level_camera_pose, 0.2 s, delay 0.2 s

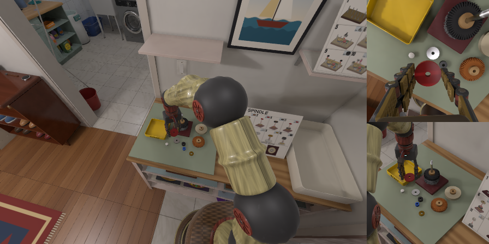R -56 772 516, 1 100 0, 93 -1 36, 52. Camera 1769, 0 80 60, 100 0 0
R486693379501600500593499536052

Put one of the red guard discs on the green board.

R483716370500600500593500536043
